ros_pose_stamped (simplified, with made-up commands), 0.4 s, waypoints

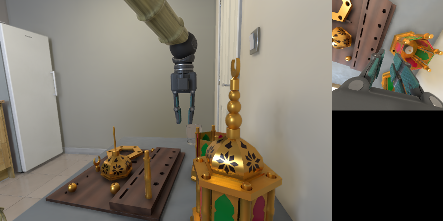R 854 -137 216, 1 0 -100, 90 -44 1, 26. Base. Camera 638 -674 334, 27 95 -16, 96 -28 -3
pose: {position: {x: 0.8537, y: -0.1366, z: 0.2164}, orientation: {x: 0.849, y: 0.529, z: 0.004, w: 0.002}}
gripper: {position: 0.0257}
base: {forward: 0.0000, left: 0.0000, turn_left: 0.000}

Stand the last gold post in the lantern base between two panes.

pose: {position: {x: 0.7220, y: -0.2244, z: 0.2008}, orientation: {x: 0.847, y: 0.532, z: 0.000, w: 0.000}}
base: {forward: 0.0002, left: 0.0000, turn_left: 0.000}
